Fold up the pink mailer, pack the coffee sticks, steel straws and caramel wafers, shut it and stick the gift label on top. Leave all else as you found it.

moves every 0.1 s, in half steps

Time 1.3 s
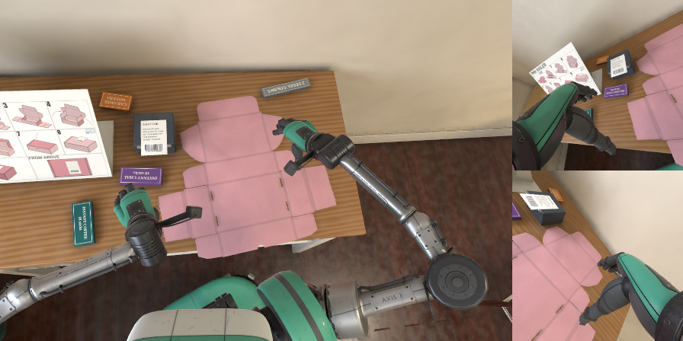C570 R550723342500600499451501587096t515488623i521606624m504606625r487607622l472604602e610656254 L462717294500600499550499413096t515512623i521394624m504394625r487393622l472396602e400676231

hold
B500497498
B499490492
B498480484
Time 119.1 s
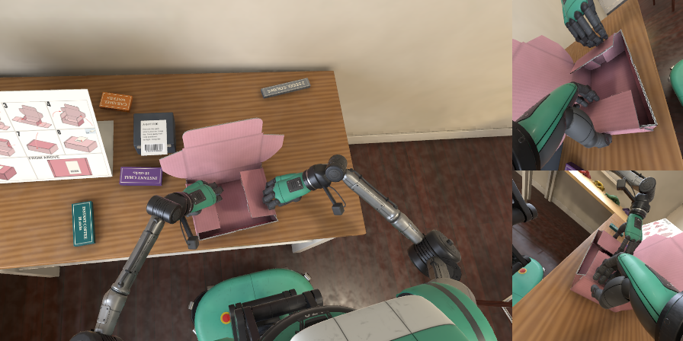C570 R549754310489599490404486477006t516544619i521565622m505564622r488565620l472570609e641716273 L493759308494600504417497445075t514496624i521411625m504402625r488408621l472409609e444708218

Ri499489498
Rt502510495m500500501
Rt500501500
R513540506t500495503i500494500m500503502 Lm500499500
Rt499489505i500498501m500505502
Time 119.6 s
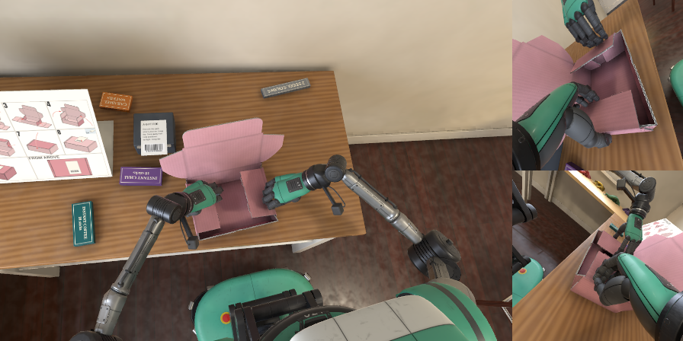C570 R549754310489599490404487477000t517554614i521563622m505562621r488564620l472570609e641716273 L493759308494600504417497445075t514496624i521410625m504402625r488408622l472409609e444708218

Rt498482507i500503502m500507503 Li501500500
R511542505t499492503i500499501m500505502
Rt501510495i499491499m500501501
Rt503518491i499489498m500499500
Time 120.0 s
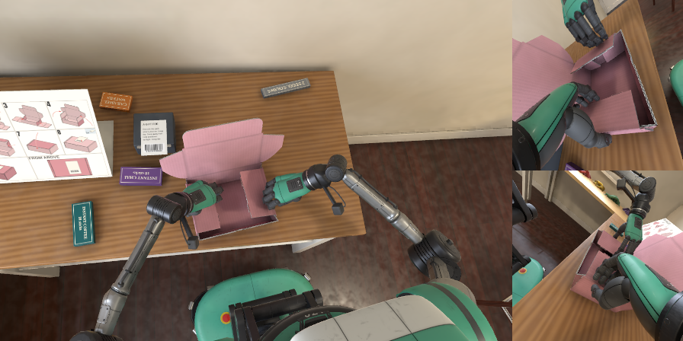C570 R549754310489599490404487477006t516544619i521565622m505564622r488565620l472570609e641716273 L493759308494600504417497445076t514496624i521410625m504401625r488408621l472409609e444708218

Rt502514493
Rt501504498m500501501
Rt500499501i500492499
Rt499492504i500496500m500504502
Rt498486507i500501502m500506503
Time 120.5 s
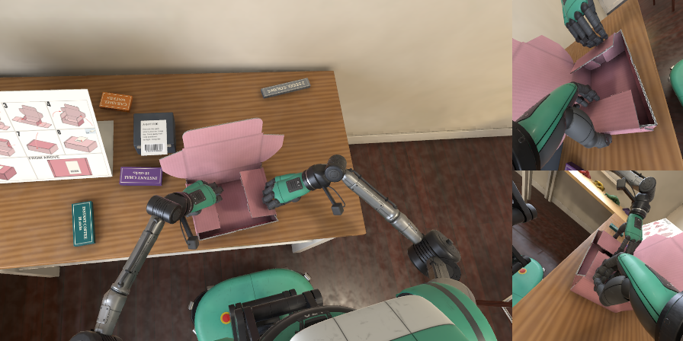C570 R548754310489599490404487477000t518553615i521563622m505562621r488564620l472570609e641717273 L493759308494600504417497445076t514496624i522410625m504401625r488408621l472409609e444708218

Rt498484507i500503502m499507503
Rt500501500i499495501m500503502
Rt502516492i499490499m500500501
Ri499489498
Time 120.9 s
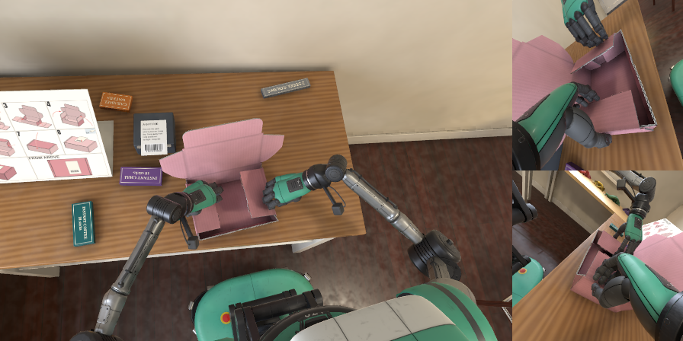C570 R549754310489599490404486477001t517547618i521564622m505563622r488565620l472570609e641716273 L493759308494600504417497445076t514496624i522410625m504401625r488408621l472409609e444708218

Rt502510495
R513540506t501500500i500492499
Rt499492504i500496500m500504502
R513542506t499486506i500501501m500506502
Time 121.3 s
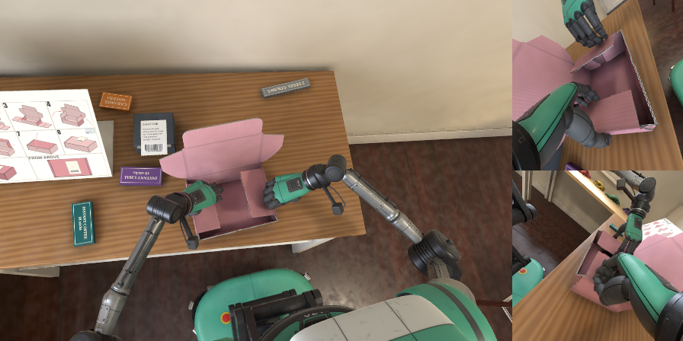C570 R549754310489599489404487477000t518553615i521563622m505562622r488564620l472570609e641716273 L493759308494600504417497445076t514496624i522410625m504401625r488408621l472409609e444708218

R511542505t498484507i500503502m499507503
Rt500500499i500496500m500503502
Rt502515492i499490498m500500501
Rt502518491m500499501
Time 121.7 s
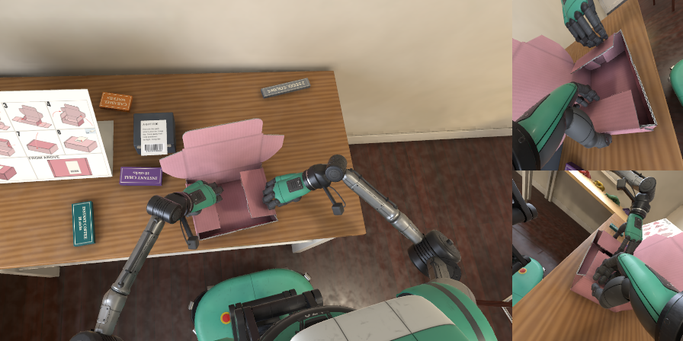C570 R549754310489599490404487477002t517547617i521564622m505563622r488565620l472570609e641716273 L493759308494600504417497445076t514496624i522410625m504401625r488408621l472409609e444708218

Rt501510495
Rt500502500
Rt500496503i500494500m500503502
Rt499489505i500498501m500505502
R511540505t498483507i500503502m500507503
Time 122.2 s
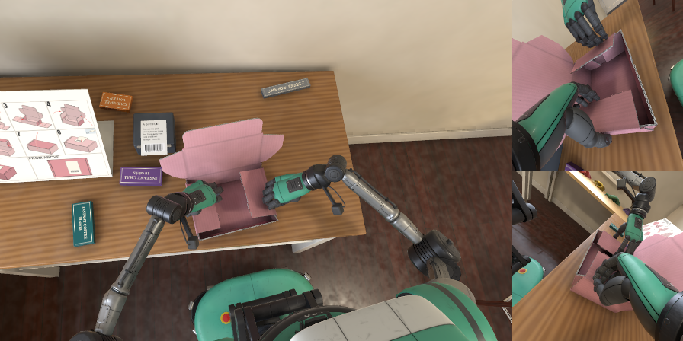C570 R549754310489599490404487477000t517551616i521563622m505562621r488564620l472570609e641716273 L493759308494600504417497445076t514496624i522410625m504401625r488408621l472409609e444708218

R511532505
R511522505t501504498i500495500m500503502
R509516505t503519490i499489498m500499500
R507514504
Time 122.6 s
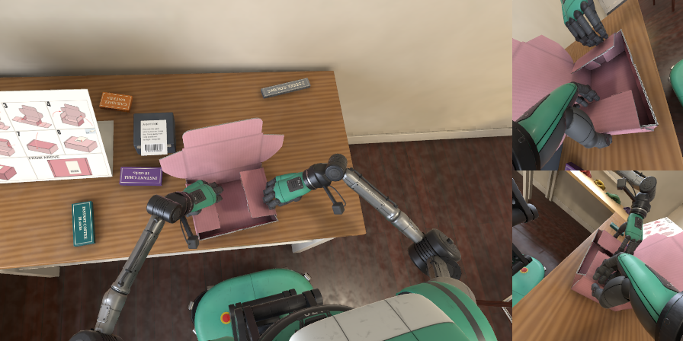C570 R549754310490599489404488477002t517547617i521565623m505564622r488565621l472570609e641716273 L493760308494600504417497445076t515497624i522410625m504401625r488408621l472409609e444708218

R505512504t501510495
R505510504t500501500
Rt499495503i500496499m500503501
R503508503t499488505i500500501m500505502
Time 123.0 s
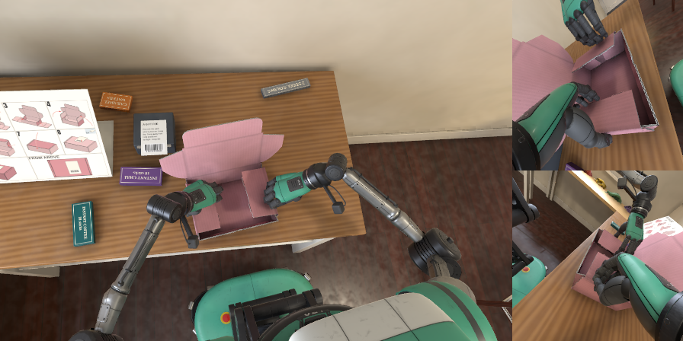C570 R550754310492599489403489477000t518553615i520562623m505563622r488564620l472570609e641716274 L493760308494600504417497445076t515497624i522410625m504401625r488408621l472409609e444708218

Rt498482508i500505502m500507503
Rt498479507i500508502m499508503
hold
R503508503
